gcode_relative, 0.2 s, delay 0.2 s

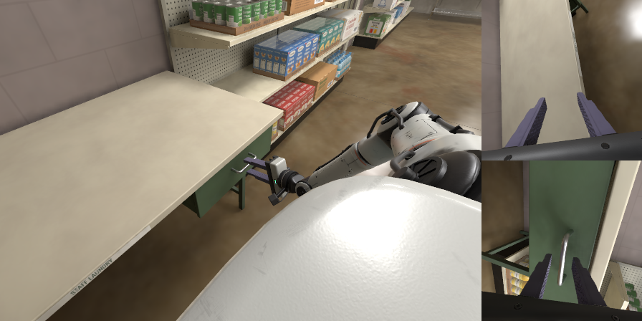R 481 -579 740, 93 -16 -32, 33 -3 95, 40. L 428 204 1019, 58 -36 -73, -79 -2 -62, 60. Base. Head -52 42. Camera 122 -66 1332, 46 -59 -67, -79 -61 0

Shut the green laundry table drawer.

T1 G91 G1 X-15.4 Y3.3 Z5.9
